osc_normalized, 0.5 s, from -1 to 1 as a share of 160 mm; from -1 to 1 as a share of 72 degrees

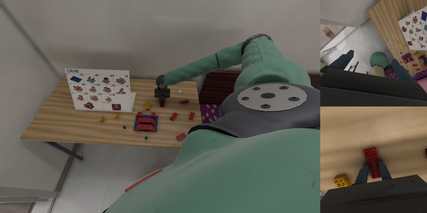R 594 -457 733, -1 0 -100, -64 -77 0, 31. L 733 322 1315, 0 0 -100, 0 -100 0, 110. Head -39 54. Camera 119 -47 1552, 45 -37 -82, -63 -78 0

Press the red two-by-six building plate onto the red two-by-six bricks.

[-0.071, 0.148, 0.169, -0.002, -0.003, 0.124, 0.99, 0.000, -0.003, 0.001, 0.000, 0.000, 0.000, -1.00, 0.000, 0.000]
